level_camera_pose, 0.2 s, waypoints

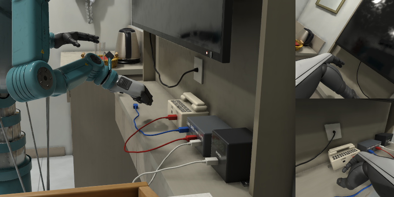R -11 342 1285, 39 69 60, 82 3 -57, 11, tips 15 29 125, 15 66 125, 6 44 74. L -243 178 1595, 85 18 -49, -51 11 -85, 96, tips 15 12 123, 21 -106 124, 4 -106 125. Base. Camera 405, 0 25 97, 100 0 0
R497585571539569560582503443011t500500500i500500500m500500500 L439544649585518451449511415096t500500500i500500500m500500500 B500500500

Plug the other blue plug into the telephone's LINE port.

R496585577529569566590502457011t500499499m500500499
